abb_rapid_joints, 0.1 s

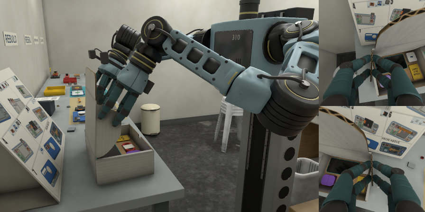R joints 75 34 -70 105 53 -86 143, 565 -82 994, 54 9 -84, 20 -98 2, 0, tips 19 -7 131, 19 7 131, -19 7 131, -19 -7 130. L joints 58 36 -48 109 46 -93 130, 567 141 996, 54 -9 -84, -21 -98 -2, 0, tips 19 7 131, 19 -7 131, -19 -8 131, -19 6 130. Torso joints 674. Base. Camera 669 689 1166, -37 -89 -26, -92 39 0
T_ROB_R: MoveAbsJ [74.8,33.7,-69.6,105.1,52.9,-86.1,143.2], vmax, fine, tool0;
T_ROB_R: g_MoveTo 0.0;
T_ROB_R: Set_thumb [18.6,-6.7,131.5];
T_ROB_R: Set_index [18.6,7.1,130.9];
T_ROB_R: Set_middle [-18.6,7.5,131.2];
T_ROB_R: Set_ring [-18.6,-6.7,130.3];
T_ROB_L: MoveAbsJ [57.8,36.3,-48.3,108.8,45.9,-92.8,129.5], vmax, fine, tool0;
T_ROB_L: g_MoveTo 0.0;
T_ROB_L: Set_thumb [18.5,6.7,131.2];
T_ROB_L: Set_index [18.6,-7.3,131.2];
T_ROB_L: Set_middle [-18.6,-8.2,130.7];
T_ROB_L: Set_ring [-18.6,6.1,130.1];
Set_torso [674.2];
Set_base [0.0,0.0,0.0];

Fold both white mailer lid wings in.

T_ROB_R: MoveAbsJ [71.2,33.5,-75.9,116.3,32.4,-90.0,166.7], vmax, fine, tool0;
T_ROB_R: Set_thumb [18.6,4.1,126.6];
T_ROB_R: Set_index [18.6,-6.3,124.1];
T_ROB_R: Set_middle [-18.6,-6.8,124.2];
T_ROB_R: Set_ring [-18.6,3.2,125.1];
T_ROB_L: MoveAbsJ [50.7,38.4,-53.3,121.6,25.9,-92.1,150.3], vmax, fine, tool0;
T_ROB_L: g_MoveTo 0.2;
T_ROB_L: Set_thumb [18.6,-2.4,127.2];
T_ROB_L: Set_index [18.6,6.6,124.5];
T_ROB_L: Set_middle [-18.6,4.6,125.3];
T_ROB_L: Set_ring [-18.6,-4.7,125.2];
